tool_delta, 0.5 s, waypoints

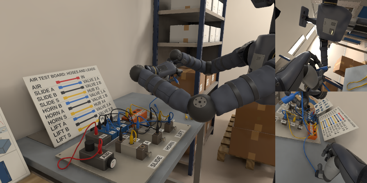R 133 289 1139, -2 100 -2, -88 -3 -47, 15, tips 17 26 106, 17 68 107, 6 43 74, -10 41 66, -21 39 60. L 185 191 966, 50 54 68, -77 64 6, 0, tips 17 -35 107, 18 -55 109, 6 -45 63, -10 -43 56, -22 -42 51. Base. Camera 1251, 0 25 97, 100 0 0

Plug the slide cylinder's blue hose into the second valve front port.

R431489568503499542499t500500500i500500500m500500500r500500500l500500500 L500500500500500500499t503481489i504518488m500500500r500500500l500500500 B500500500
